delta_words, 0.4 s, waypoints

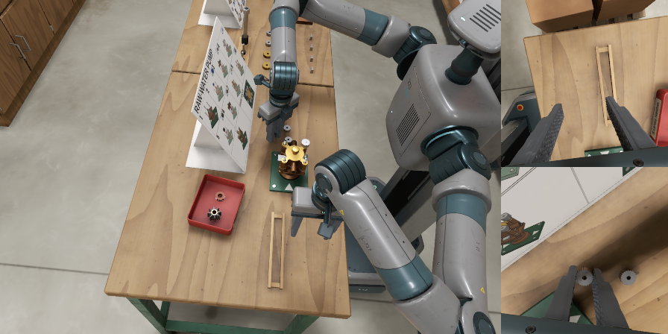R 130 914 739, 0 100 0, 76 0 65, 24. L 187 773 336, 0 100 0, -100 0 8, 67. Base. Camera 944, 5 83 55, 100 -6 0

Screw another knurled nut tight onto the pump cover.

R right 3 up 105 near 29 ccw 47 close 24 L right 1 B500500500
